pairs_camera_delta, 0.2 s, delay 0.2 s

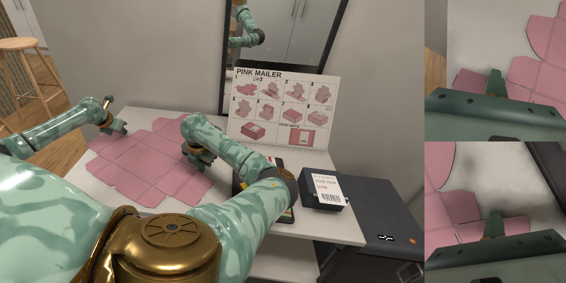R -39 98 806, 5 67 74, 85 36 -38, 0. L -375 -43 952, 18 30 94, 93 27 -26, 0. Base. Camera 597, 5 -78 -63

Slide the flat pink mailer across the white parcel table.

R: position x=-4 y=+5 z=-4 rotation rx=+0.0 ry=-7.6 rz=-6.0 grip=+1 | L: position x=-35 y=+42 z=-49 rotation rx=-10.6 ry=-7.6 rz=-0.9 grip=+1 | base forward=+0 left=+0 turn_left=+0.0
